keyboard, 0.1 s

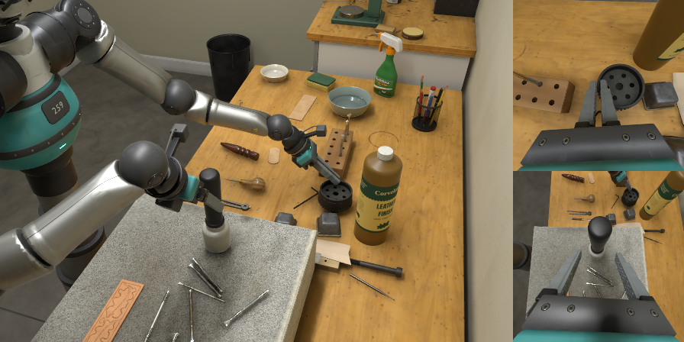R -123 614 646, 22 82 52, 92 0 -40, 65. L 193 866 993, 69 72 -7, -10 0 -100, 7. Camera 929, -2 64 77, 100 3 0

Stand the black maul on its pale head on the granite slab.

R> d4 f6 w11 x6 L> f5 x7
